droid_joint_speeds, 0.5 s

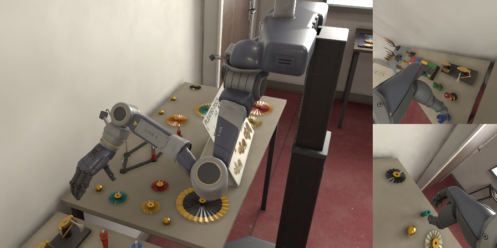R joints 78 73 -110 44 57 -37 58, 421 -717 879, 0 0 -100, 40 -92 0, 28, tips 15 25 124, 24 68 125, 7 68 125, -10 40 66, -21 39 59. L joints 84 58 -80 102 26 -89 64, 443 478 1021, 0 0 -100, -54 -84 0, 96, tips 15 12 123, 21 -106 124, 4 -106 125, -13 -107 122, -28 -104 102. Torso joints 683. Base. Camera -148 1169 1735, 34 -79 -50, -92 -39 0

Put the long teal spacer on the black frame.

[-0.10, -0.15, 0.03, -0.24, -0.02, 0.13, -0.06, 0.71, 0.000, 0.000, 0.000, 0.000, 0.000, 0.000, 0.000, 0.000, 0.000, 0.000, 0.000, 0.000, 0.000, 0.000, 0.000, 0.00, 0.00, 0.00, 0.00, 0.00, 0.00, 0.00, 0.00, 0.000, 0.000, 0.000, 0.000, 0.000, 0.000, 0.000, 0.000, 0.000, 0.000, 0.000, 0.000, 0.000, 0.000, 0.000, 0.000, 0.000, 0.000, 0.000]
